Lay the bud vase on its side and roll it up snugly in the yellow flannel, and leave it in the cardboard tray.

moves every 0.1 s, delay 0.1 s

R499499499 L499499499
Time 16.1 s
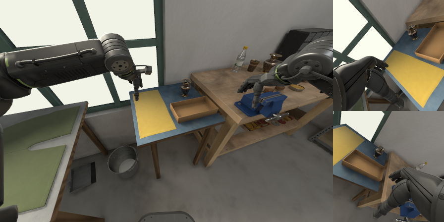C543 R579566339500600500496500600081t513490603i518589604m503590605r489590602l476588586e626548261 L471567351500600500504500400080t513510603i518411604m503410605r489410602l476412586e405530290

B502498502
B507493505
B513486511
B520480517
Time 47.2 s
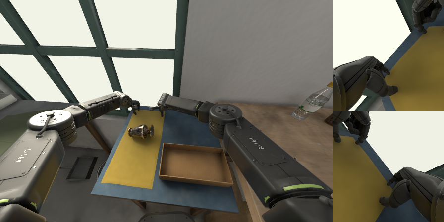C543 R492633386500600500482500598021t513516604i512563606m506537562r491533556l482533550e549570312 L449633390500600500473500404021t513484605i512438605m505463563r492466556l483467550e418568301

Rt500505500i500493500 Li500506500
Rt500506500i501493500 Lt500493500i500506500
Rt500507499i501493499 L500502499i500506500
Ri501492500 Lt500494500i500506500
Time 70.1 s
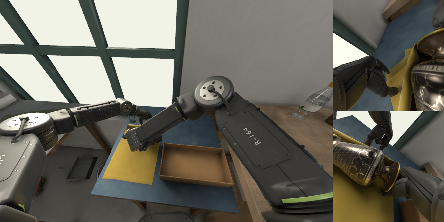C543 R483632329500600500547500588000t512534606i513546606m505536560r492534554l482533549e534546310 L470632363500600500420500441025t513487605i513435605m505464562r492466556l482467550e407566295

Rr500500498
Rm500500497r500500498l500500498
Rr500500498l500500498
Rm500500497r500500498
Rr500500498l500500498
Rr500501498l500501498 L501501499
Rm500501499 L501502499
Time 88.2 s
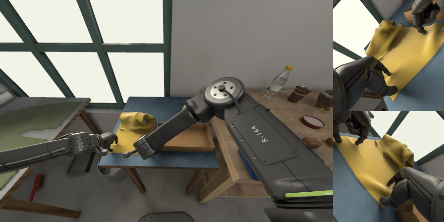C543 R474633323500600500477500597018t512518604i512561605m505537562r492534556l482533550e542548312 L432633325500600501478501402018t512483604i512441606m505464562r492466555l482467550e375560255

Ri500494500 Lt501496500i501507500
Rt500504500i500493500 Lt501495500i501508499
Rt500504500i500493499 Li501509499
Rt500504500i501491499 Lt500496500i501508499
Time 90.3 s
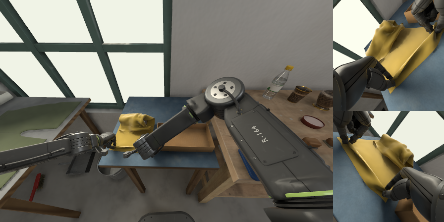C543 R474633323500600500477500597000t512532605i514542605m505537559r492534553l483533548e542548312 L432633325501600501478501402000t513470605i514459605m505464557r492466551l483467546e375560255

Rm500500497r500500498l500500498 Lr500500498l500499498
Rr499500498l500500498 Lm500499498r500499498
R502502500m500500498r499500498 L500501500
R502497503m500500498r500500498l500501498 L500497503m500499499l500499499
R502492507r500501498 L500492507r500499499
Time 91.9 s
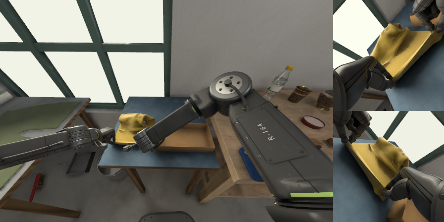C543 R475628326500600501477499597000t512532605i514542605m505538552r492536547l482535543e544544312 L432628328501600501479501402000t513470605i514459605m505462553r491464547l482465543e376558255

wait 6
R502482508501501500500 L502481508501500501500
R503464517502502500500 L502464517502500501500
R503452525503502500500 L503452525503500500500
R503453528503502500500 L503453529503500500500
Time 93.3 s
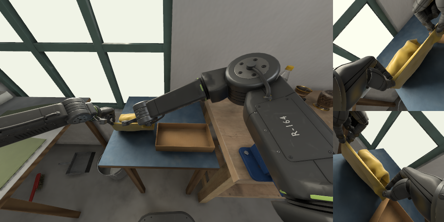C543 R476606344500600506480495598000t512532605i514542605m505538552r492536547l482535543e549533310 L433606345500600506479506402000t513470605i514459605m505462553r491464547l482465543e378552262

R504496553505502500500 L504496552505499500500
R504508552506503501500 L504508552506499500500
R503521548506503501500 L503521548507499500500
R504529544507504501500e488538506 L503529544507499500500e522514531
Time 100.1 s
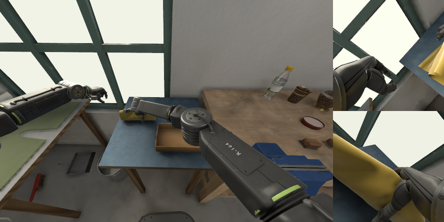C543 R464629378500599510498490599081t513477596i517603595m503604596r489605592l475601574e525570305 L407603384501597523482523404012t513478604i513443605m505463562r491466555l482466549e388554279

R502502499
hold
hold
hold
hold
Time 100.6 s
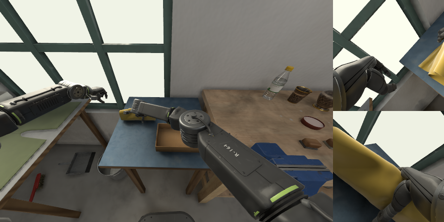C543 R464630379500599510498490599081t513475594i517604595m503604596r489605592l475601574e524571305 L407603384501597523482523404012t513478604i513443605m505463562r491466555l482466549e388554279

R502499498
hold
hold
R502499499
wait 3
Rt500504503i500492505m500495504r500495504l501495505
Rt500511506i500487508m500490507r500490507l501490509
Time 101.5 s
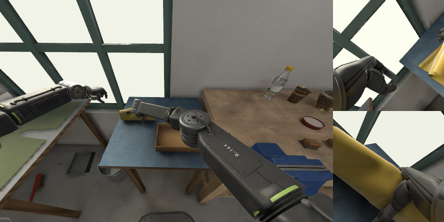C543 R464630379500599510498490599081t513475594i517604595m503604596r489605592l475601574e524571305 L407603384501597523482523404012t513478604i513443605m505463562r491466555l482466549e388554279

Rt500511507i500486509m500488508r500488508l501489509
Rt500508505i500487506m500487506r500487506l500490508
Ri500486503m500487503r500487503l500490506
Rt500504502i500488501m500488501r500488502l500490505
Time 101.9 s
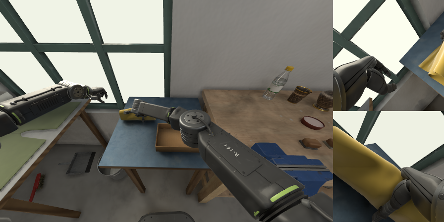C543 R464630379500599510498490599081t513485601i517590604m503592604r489593601l476590584e524571305 L407603384501597523482523404012t513478604i513443605m505463562r491466555l482466549e388554279

Rt500508503i500491500m500489501r500489501l501491504
Rt500513502i500497499m500495500r500494500l500496502
Rt500512502i500498500m500495500r500496500
Rt500505500r500497500
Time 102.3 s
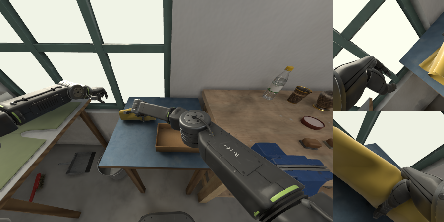C543 R464630379500599510498490599071t513493604i517576605m503579606r489579602l478576591e524571305 L407603384501597523482523404012t513478604i513443605m505463562r491466555l482466549e388554279

Rt500503500r500498500
Rt500499500r500498500l500499500
Rt500508501i500495500m500498500r500494500l500494501
Rt500516500i500491500m500496500
Rt501522499i500488499m500494499
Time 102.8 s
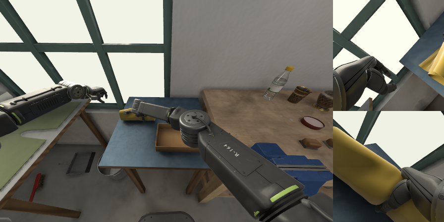C543 R464630379500599510498490599062t513501605i517575605m503575605r489575602l477575591e524571305 L407603384501597523482523404012t513478604i513443605m505463562r491466555l482466549e388554279

Ri500490499m500494499r500496500l500497500
Rt501517496i500487498m500489499r500492500l500493500
Rt501515495i500487498m500488499r500487500l500489500
Rt501514496i500488498m500490499r500490500l500490500
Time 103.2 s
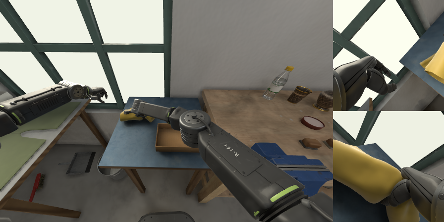C543 R464630379500599510498490599033t514520604i517563605m504567604r490570602l477569592e524571305 L407603384501597523482523404012t513478604i513443605m505463562r491466555l482466549e388554279

Rt500513496i501489498m500493499r500497499l500492500
Rt500514497m500495500r500496499
Rt500515497i501492499m500496500l500496500
Ri500493499m500496500r500497499
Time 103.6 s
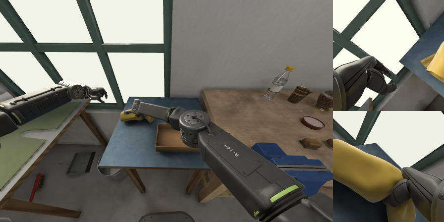C543 R464630379500599510498490599021t515522603i517555604m504558604r489568603l477558592e524571304 L407603384501597523482523404012t513478604i513443605m505463562r491466555l482466549e388554278

Rt499515496i500493499m500495499r500497499l500497500
Rt499516495i500492498
Rm500495499
R501497498t499516496
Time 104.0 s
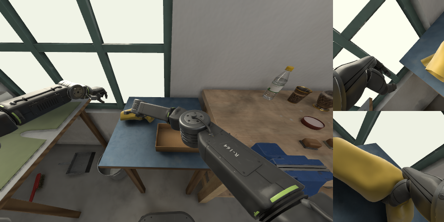C543 R464630379500599510498490599020t516523603i517553604m504557604r489568602l476554592e524571304 L407603384501597523482523404012t513478604i513443605m505463562r491466555l482466549e388554278

hold
Rl500499500
Ri500493498m499495499
R502498498t499517495
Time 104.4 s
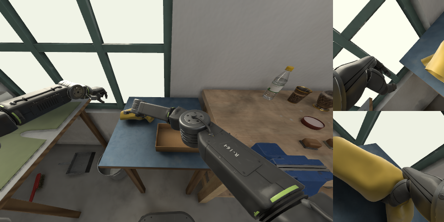C543 R464630379500599510498490599019t516522603i517552604m504556604r489568602l476554592e524571304 L407603384501597523482523404012t513478604i513443605m505463562r491466555l482466549e388554278

Rt498514496i501494498
Rt497507499i501498500m500497500r501498500
Rt497505499i501499500m500498500
hold
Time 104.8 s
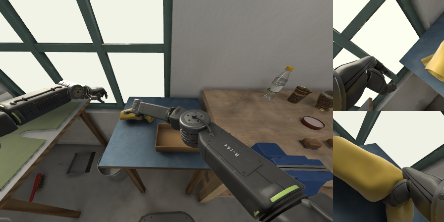C543 R464630379500599510498490599020t516522603i517553604m504557605r489568602l476553592e524571305 L407603384501597523482523404012t513478604i513443605m505463562r491466555l482466549e388554278

Rl501499500
Rt498507499
R501496498t498508499i501497500
R501489498m500497500
R502479497
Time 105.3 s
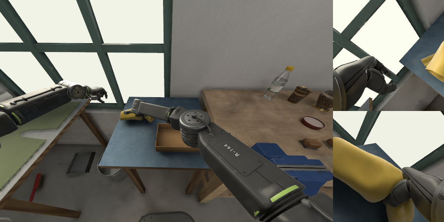C543 R464630378500599510498490599022t515521604i517553605m504557605r489568602l477552592e524571305 L407603384501597523482523404012t513478604i513443605m505463562r491466555l482466549e388554278

R505466496t498510498i500496499
R507456494t499512498i500495499m499496499e518481512
R509450493t499515497i500494498
R511450490t499517496i500493498m499495498
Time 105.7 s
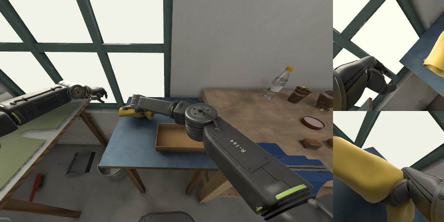C543 R465620378500599511498489599022t515520604i517553605m504556605r489568602l477552592e529566308 L407603384502597523482523404012t513478604i513443605m505463562r491466555l482466549e388554278

R517455486t499518495i500492497m500494498r500497499l500499500
R525464481t500519494i500492497
R536477475e545469507 Le502501502
R545488469t499518495e551465504
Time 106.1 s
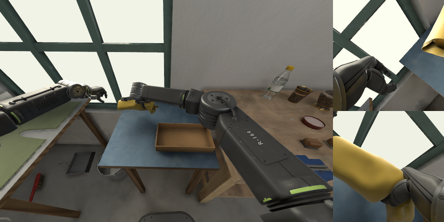C543 R470604374500599511498489599019t516522603i516551604m504556605r489568602l477552592e540557311 L407602384502597523482523404012t513478604i513443605m505463562r491466555l482466549e388554278

R551496465498500500500e554463499
R554499462497500500500e553465494
R554500462e548462489
R555500462497500500500e546467486
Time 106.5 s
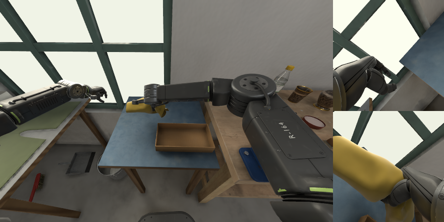C543 R487601362499599511498489599018t516523603i516551604m504556605r489568602l477551592e559544312 L407602384501597523482523404012t513478604i513443605m505463562r491466555l482466549e388554278

R554500463e548477484
R554500462497500500500e550488482
R554501462e552494479
R554500462
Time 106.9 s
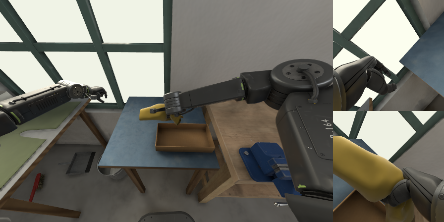C543 R506601349499600510497490599018t516523603i516551604m504556605r489568602l477551592e577534306 L407602384502597523482523404012t513478604i513443605m505463562r491466555l482466549e388554279

R554500463498500499500
R550500466
R534500476498500500500
hold
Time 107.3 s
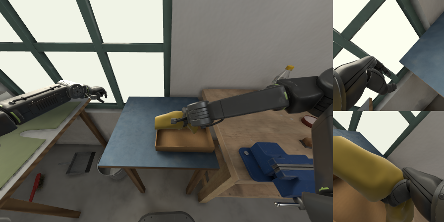C543 R524602337500600509497491600018t516523603i516551604m504556605r489568602l477551592e596534297 L407602384502597523482523404012t513478604i513443605m505463562r491466555l482466549e388554279

hold
hold
hold
hold
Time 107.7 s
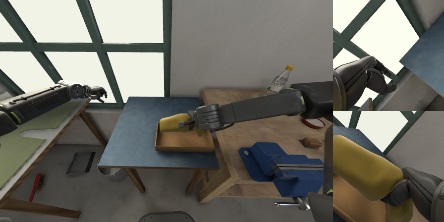C543 R528602334500600507497493600018t516523603i516551604m504556605r489568602l477551592e600534294 L407602384501597523482523404012t513478604i513443605m505463562r491466555l482466549e388554279

hold
R501500499
hold
hold
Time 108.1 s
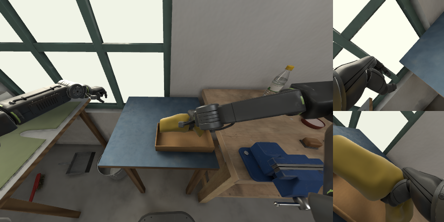C543 R528602334500600507497493600018t516523603i516551604m504556605r489568602l477551592e600534294 L407602384501597523482523404012t513478604i513443605m505463562r491466555l482466549e388554279

hold
hold
hold
hold
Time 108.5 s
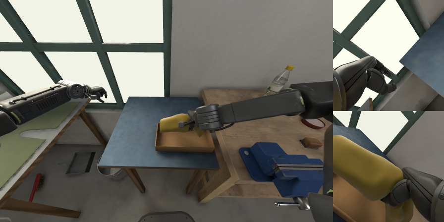C543 R528602334500600507497493600018t516523603i516551604m504556605r489568602l477551592e600534294 L407602384501597523482523404012t513478604i513443605m505463562r491466555l482466549e388554279

hold
hold
hold
hold
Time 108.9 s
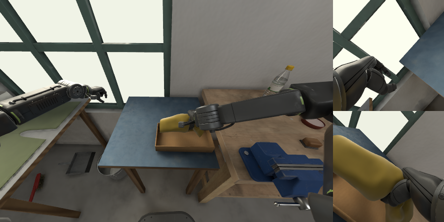C543 R528602334500600507497493600018t516523603i516551604m504556605r489568602l477551592e600534294 L407602384501597523482523404012t513478604i513443605m505463562r491466555l482466549e388554279

hold
hold
R503512497493500501500
R506524494487500500500
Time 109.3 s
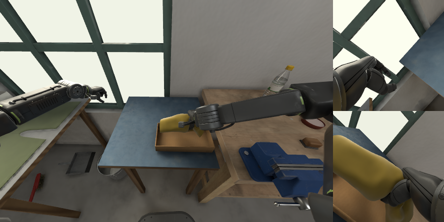C543 R528602334500600507497493600018t516523603i516551604m504556605r489568602l477551592e600534294 L407602384501597523482523404012t513478604i513443605m505463562r491466555l482466549e388554279

R508532493484500500500
R507532493485500500500
R505530495e495511506
R502527498
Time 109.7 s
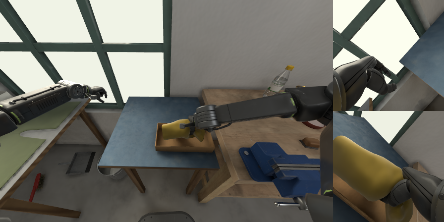C543 R530612332500600490497510599017t516523603i516551604m504555605r489568602l477551592e600538295 L407602384501597523482523404012t513478604i513443605m505463562r491466555l482466549e388554279

R501522504
R501518508501500501500
R501514512502500501500
R501512513503500501500
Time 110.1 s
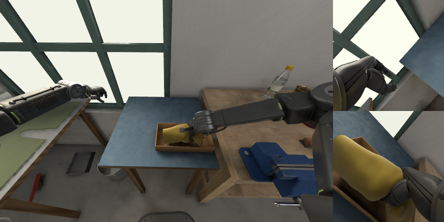C543 R531621333500599487497513599017t516523603i516551604m504555605r489568602l477551592e598542297 L407602384501597523482523404012t513478604i513443605m505463562r491466555l482466549e388554279

R501511513503500500500
R501510512504500500500
R501509507504500500500
R501508501505500501500
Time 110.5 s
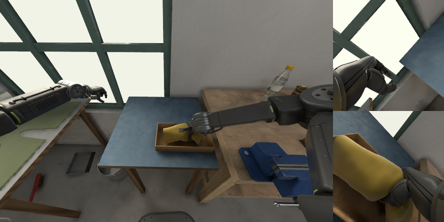C543 R531626338500599490497510599017t516523603i516551604m504555605r489568602l477551592e597545299 L407602384501597523482523404012t513478604i513443605m505463562r491466555l482466549e388554279

R501508496506500501500
R500507493506500501500
R500504494
R500501496502500501500
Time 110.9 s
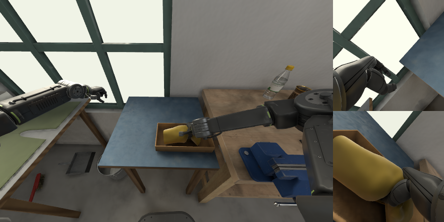C543 R531629338500600496497504600017t516523603i516551604m504556605r489568602l477551592e597549299 L407602384501597523482523404012t513478604i513443605m505463562r491466555l482466549e388554279

hold
hold
hold
R500500499t498512497i501498500m499498500r501500500l499504500
Rt497493502i501515503m499514502r500510501l498518500
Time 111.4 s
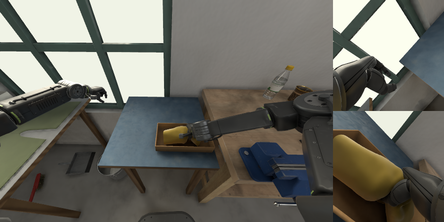C543 R531630337500600498497502600017t517523603i516550604m504556605r489568602l477551592e597549299 L407602384501597523482523404012t513478604i513443605m505463562r491466555l482466549e388554279

Rt496473501i501534501m499531501r500520500l498532496
Rt497466499i501538498m499534499r500522498l500531493
R501500499t498470496i501527496m500524497r500515497l501520492
Rt500484496m500510497l502509495
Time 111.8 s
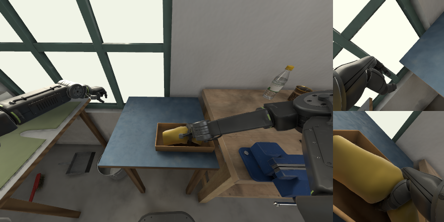C543 R531630338499600498497502600078t513496604i517586605m503587606r489589602l475584588e597549299 L407602384501597523482523404012t513478604i513443605m505463562r491466555l482466549e388554279

Rt500494498i500503499l501504497
hold
R501493499l500501499
R500481499
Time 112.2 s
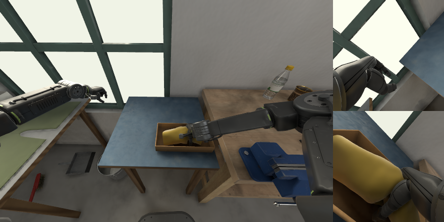C543 R531630337499600498497502600081t513486602i518592603m503593604r489593600l477590584e598549299 L407602384501597523482523404012t513478604i513443605m505463562r491466555l482466549e388554279

R500470499
R501465499
R501464499
R500464499e503477493
